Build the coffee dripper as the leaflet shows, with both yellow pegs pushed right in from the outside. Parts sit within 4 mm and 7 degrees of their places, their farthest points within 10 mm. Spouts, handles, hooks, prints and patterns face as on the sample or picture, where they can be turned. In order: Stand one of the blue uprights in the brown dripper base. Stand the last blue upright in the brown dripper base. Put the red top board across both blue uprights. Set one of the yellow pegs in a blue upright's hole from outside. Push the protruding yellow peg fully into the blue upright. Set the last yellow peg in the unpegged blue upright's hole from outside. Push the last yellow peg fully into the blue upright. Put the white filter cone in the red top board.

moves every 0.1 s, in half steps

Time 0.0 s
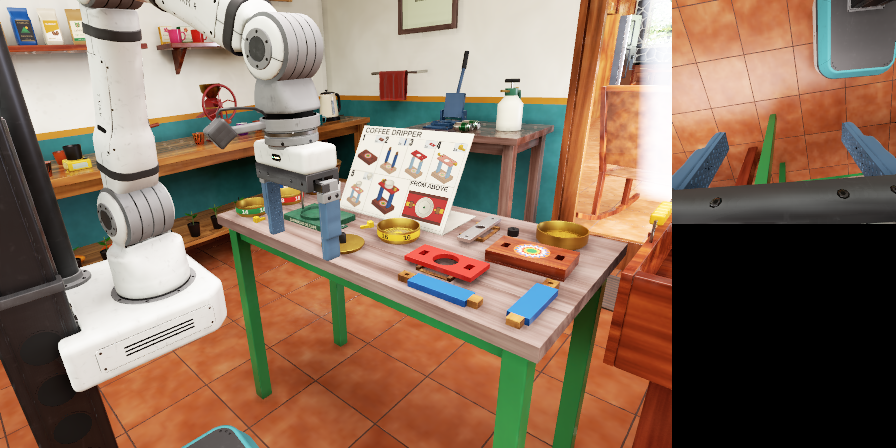C521 R486557373499600501436499576110e417465427

hold
B500500496
B500500486
B500500469
R500500498 B500500450
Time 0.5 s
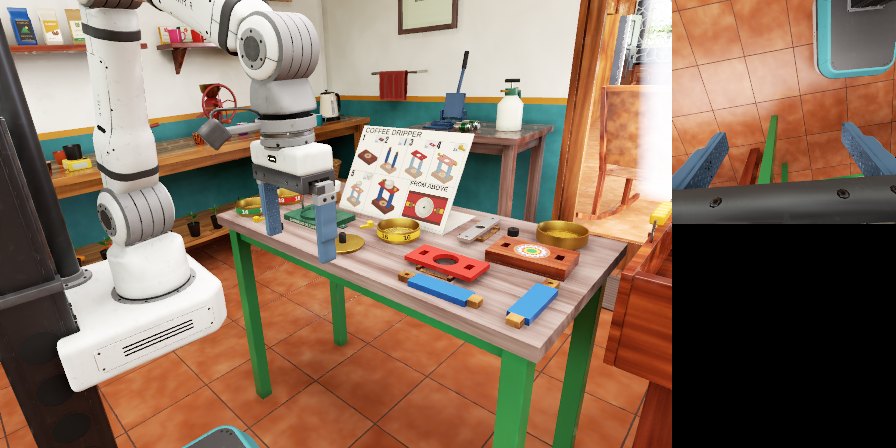C521 R484557371499600501438499578110e417465426

R498500498 B500500432
R498500498 B500500417
B500500405
B501500395
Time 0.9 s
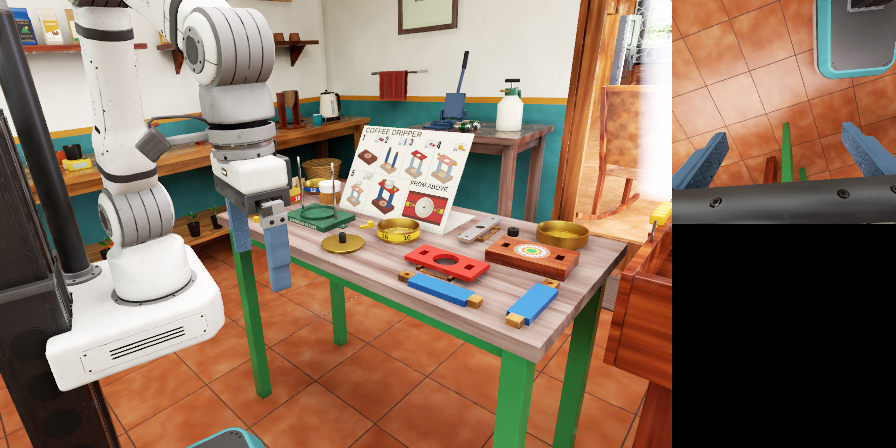C521 R473557356500600501451499587110e416465422

R500500498 B501501389
R500500498500502500500 B500502389
B500502393
B501501400
